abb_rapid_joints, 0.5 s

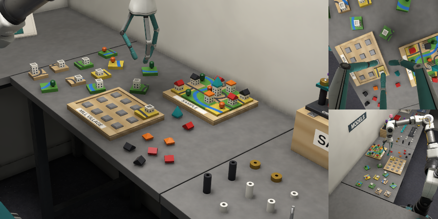R joints -25 135 24 95 -53 74 -108, 532 -307 172, 0 0 -100, 63 -78 0, 35, tips 0 -24 199, 20 12 199, -21 12 200. Torso joints 277. Base. Camera -401 -1537 833, 56 67 -48, 77 -63 1
MoveAbsJ [-25.1,135.0,24.3,94.7,-52.7,74.5,-107.5], vmax, fine, tool0;
g_MoveTo 34.6;
Set_thumb [0.0,-23.8,199.1];
Set_index [20.5,11.7,199.1];
Set_middle [-20.7,11.8,199.6];
Set_torso [277.0];
Set_base [0.0,0.0,0.0];

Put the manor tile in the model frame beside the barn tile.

MoveAbsJ [-29.4,137.1,26.5,94.5,-52.9,71.7,-105.1], vmax, fine, tool0;
g_MoveTo 34.8;
Set_index [20.1,11.4,199.0];
Set_middle [-20.4,12.1,199.5];
Set_base [0.0,0.1,0.0];
